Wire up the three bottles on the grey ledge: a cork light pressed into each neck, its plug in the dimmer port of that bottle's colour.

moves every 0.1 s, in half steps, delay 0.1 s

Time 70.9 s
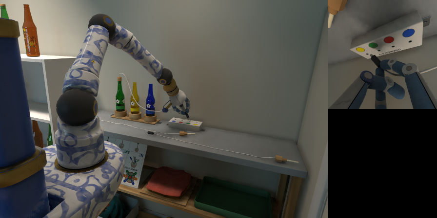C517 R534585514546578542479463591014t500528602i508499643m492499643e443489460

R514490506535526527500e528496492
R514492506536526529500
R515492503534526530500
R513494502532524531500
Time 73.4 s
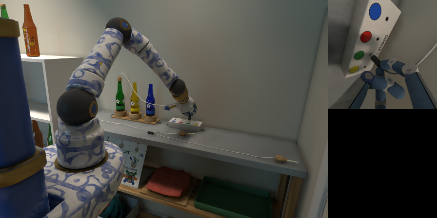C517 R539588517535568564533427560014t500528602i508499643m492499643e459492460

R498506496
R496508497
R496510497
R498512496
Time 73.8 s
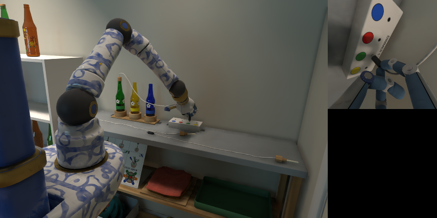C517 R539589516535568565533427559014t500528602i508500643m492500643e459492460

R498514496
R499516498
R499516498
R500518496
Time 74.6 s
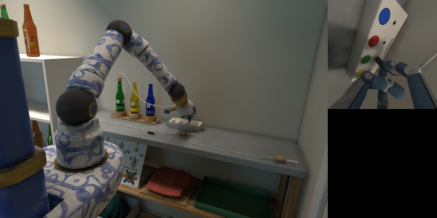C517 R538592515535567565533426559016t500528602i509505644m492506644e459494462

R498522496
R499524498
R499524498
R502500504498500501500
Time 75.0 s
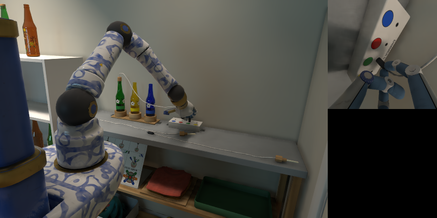C517 R538593515535567566533426558019t500528602i509509645m492509644e459495462

hold
hold
Ri485494491m514494492
hold
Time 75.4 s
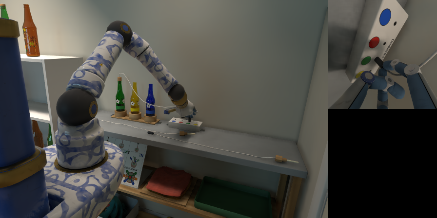C517 R538592515535567566533426558016t500528602i509505644m492506644e459494462

hold
R502508499i512507498m488507498
hold
R500506500498500501500i512506498m488506498
R500500500498500501500i516508500m484508500
Ri509505503m491505503
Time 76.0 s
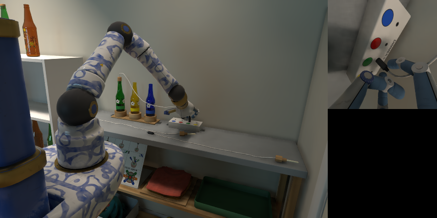C517 R538594515535568565533426559031t500528602i518511642m482511642e459495462

Ri504503504m495502504
Ri499500504m500499504
Rm502498502
Rm502499501
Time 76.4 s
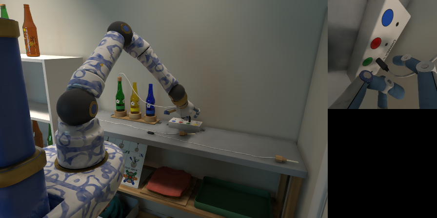C517 R538593515535568565533427559044t500528602i526515645m474515646e459494462

hold
hold
hold
R494494492499498498500
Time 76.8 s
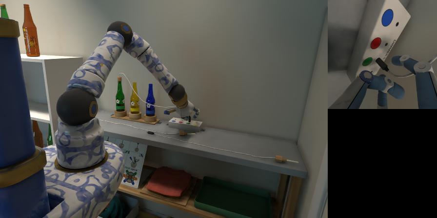C517 R538593515535568565533427559041t500528602i525515646m475514646e459494462

R489488483494496494500
R483486477484490483500
R482488478473484471500
R480492479466478466500
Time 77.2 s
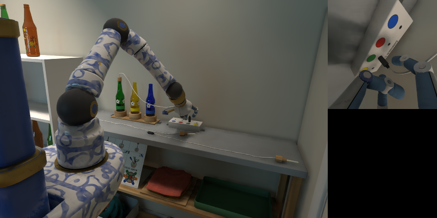C517 R536592512537570561524429566041t500528602i525515646m475514646e456492461

R479494482462474463500
R480496483459472465500
R477498483457470466500
R479498482458470468500
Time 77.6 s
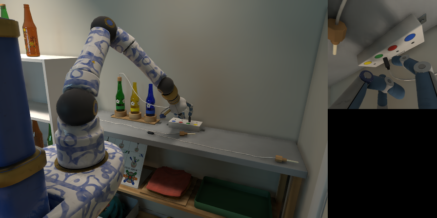C517 R532590507545575549492448585041t500528602i525515646m475514646e445490462

R477498483457470471500
R477500483458468472500
R476500481456468473500e465494494
R475500482455468474500
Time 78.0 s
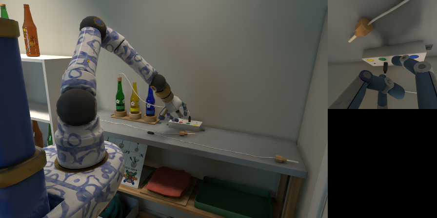C517 R527590503551578537463481591041t500528602i525515646m475514646e435491462

R475498482456468476500
R477500483456466476500e460506501
R479500482454466477500e436530516
R479500482455468479500e419552527
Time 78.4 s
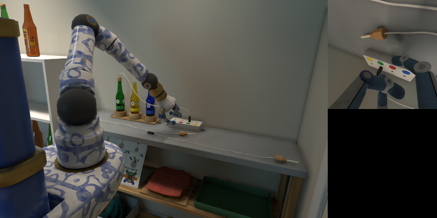C517 R522590499558578525442518579041t500528602i525515646m475514646e428489461

R480498483453470480500e415562527
R483498484451470481500e420568524
R485500485451470481500e427570520
R488500486450470483500e437570518
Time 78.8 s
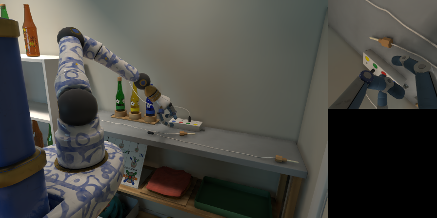C517 R518590495564576512431551552041t500528602i525515646m475514646e412500465

R489500488450472486500e449566516
R493500488451474488500e459560513
R497504486455478492500e472550511
R505510488470486495500
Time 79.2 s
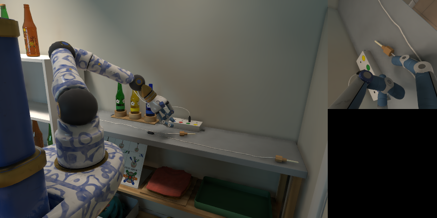C517 R517590492570571499430570516041t500528602i525515646m475514646e401513468

R510512490485494497500
R508508494495498498500
hold
hold
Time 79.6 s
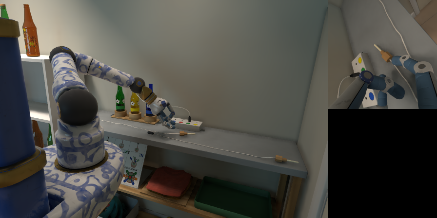C517 R518592490572570495431572504041t500528602i525515646m475514646e400518470

R508508498
R517516498
R528526497501498502500
R534534496
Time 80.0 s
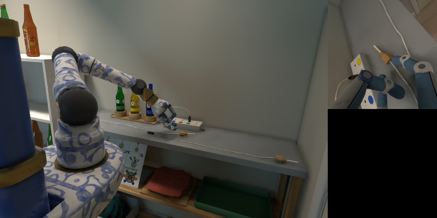C517 R521595490571570495430572504041t500528602i525515646m475514646e404518472

R534536496500496500500
R526532498
R517526498
R511520499
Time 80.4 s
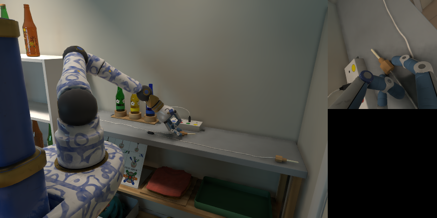C517 R526601489572570496430572503041t500528602i525515646m475514646e411518475

hold
hold
hold
hold
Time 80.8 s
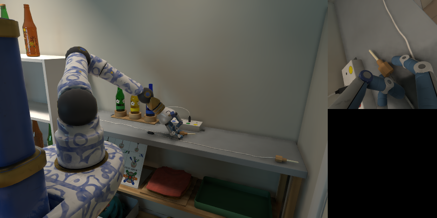C517 R527603489572570497430572503041t500528602i525515646m475514646e413518476

Ri492495500m508495500
Ri482489496m519489496
Ri475486486m525486486
Ri476486485m524486485
Ri474490484m526490484
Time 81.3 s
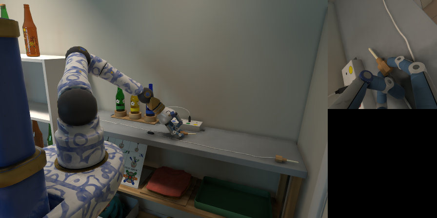C517 R527603489572570497430572503028t500528602i518507646m483506646e413518476

Ri471496483m529497483
Ri470500483m530501483
hold
hold
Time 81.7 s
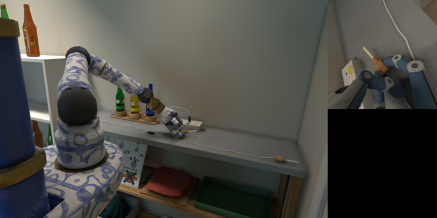C517 R527603489572570497430572503025t500528602i517502643m484501643e413518476

hold
hold
hold
R496488502
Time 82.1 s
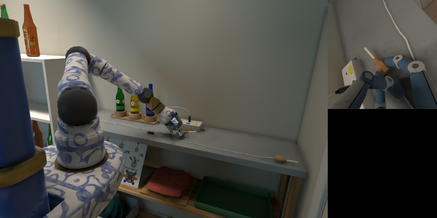C517 R527603489572570497430572503026t500528602i517504643m484503643e413518476

R489474506505502502500
R477456512518508504500e475472479
R466446520530514505500e470458469
R460444523540518508500e475446461
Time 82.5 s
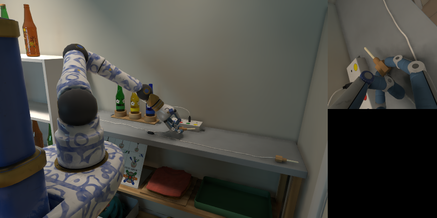C517 R525598491571571499429570509026t500528602i517504643m484503643e410515473

R460448523546522510500
R458450522546522514500
R451448524547524516500
R448446525545524517500
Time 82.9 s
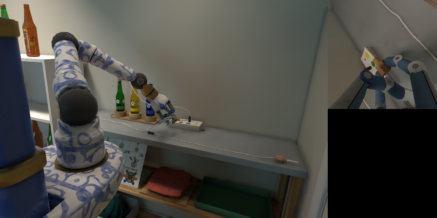C517 R516587496566574512429558540026t500528602i517504643m484503643e405503464

R443444525543526518500
R440442527543526520500e455484454
R435438527543526522500e450490452
R434438528543526520500e452494453
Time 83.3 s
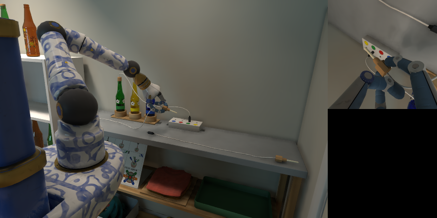C517 R504575502560576525433530568026t500528602i517504643m484503643e398496454

R432438529542526523500e452496453
R431438532541524526500e456502455
R434438533540524524500e462504459
R436438534539524527500e466504461
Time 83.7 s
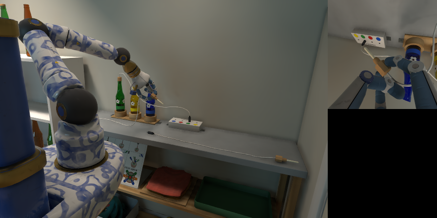C517 R489562509553576538446496584026t500528602i517504643m484503643e387496444

R437440535540524529500
R441444538538524530500
R444446539537522532500
R451450540538520534500
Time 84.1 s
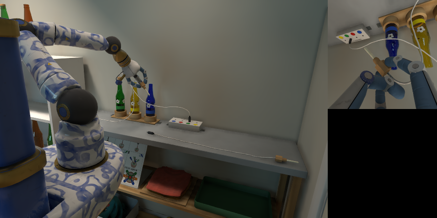C517 R476549516546573550466463586026t500528602i517504643m484503643e381497436

R458452540537520535500e497494486
R464458544536520538500e503494494
R469462548534518539500e511488499
R475464561532516540500
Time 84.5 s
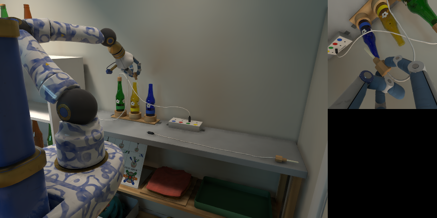C517 R466539526537569562492435576026t500528602i517504643m484503643e380496433

R483468570529514537500
R494480578520510525500
R504492572511504512500
R509502556
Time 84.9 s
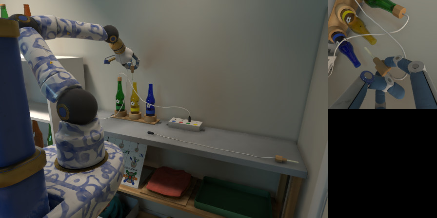C517 R462532540528563572517423561026t500528602i517504643m484503643e385494438

R512506535e515510533
R507504517
R503502505
hold
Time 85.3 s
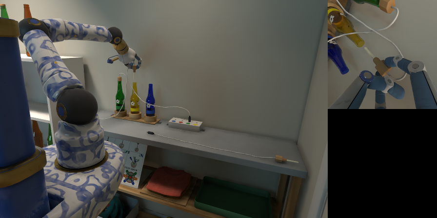C517 R464533549527563573519422560026t500528602i517504643m484503643e388496445

hold
hold
hold
hold
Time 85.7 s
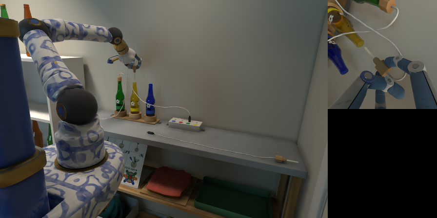C517 R464533549527562573519422560026t500528602i517504643m484503643e388495445

hold
R500504500
R502508499
R502512499
R502512499
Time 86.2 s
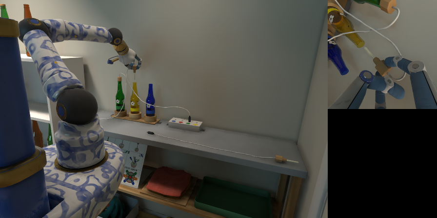C517 R464534549527562573518422560026t500528602i517504643m484503643e388496445

R502512499
R502510499
R502510499
R500510500
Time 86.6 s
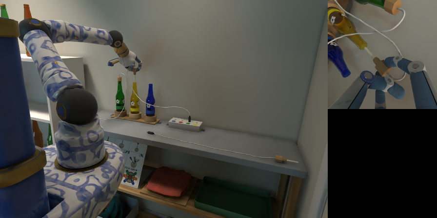C517 R464537548527562573518422560026t500528602i517504643m484503643e388496445

R500512500
R500512500
R500512500
R500510500
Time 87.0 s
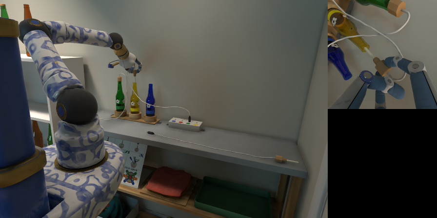C517 R464539549527562573518422560026t500528602i517504643m484503643e388496445

R502510499
R502510499
R500512500
R500512500
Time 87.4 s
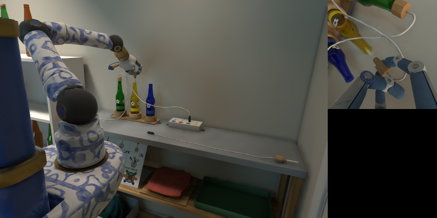C517 R465542548527562573518422560026t500528602i517504643m484503643e388496446

R500512500
R500512500
R500514500
R500514500498500501500
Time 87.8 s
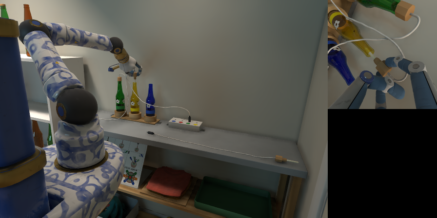C517 R464543548527562574518422559026t500528602i517505644m484505644e388497446

R502514499
R501514497
R499516498
R497518499
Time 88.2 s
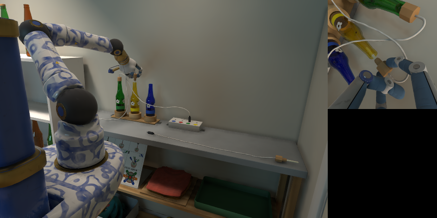C517 R465545548527562573519422560027t500528602i517507644m483506644e388497446

R498520501e494512506
R498522501
R499524503
R499526503
